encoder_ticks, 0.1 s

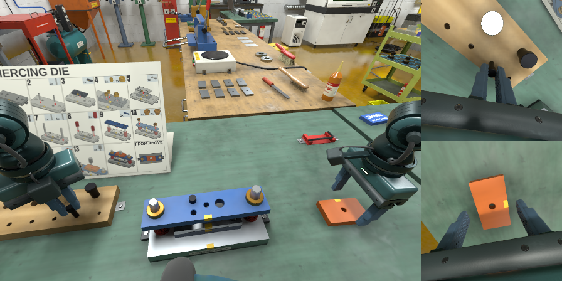R joints 92 90 -94 132 -91 89 135, 305 -351 49, 0 0 -100, 100 -4 0, 76. L joints 89 65 -87 124 -90 92 -91, 371 253 63, 1 1 -100, 49 -87 0, 13. Torso joints 339. Base. Head -8 40. Camera 113 -12 427, 76 -11 -64, -14 -99 0
3096,3071,982,3554,1013,3056,3578,76,3058,2782,1056,3462,1023,3093,1015,13,339,0,0,2048,1957,2503

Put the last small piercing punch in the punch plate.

3096,3071,982,3554,1013,3056,3578,76,3059,2782,1056,3462,1023,3093,1015,0,339,0,0,2048,1958,2504
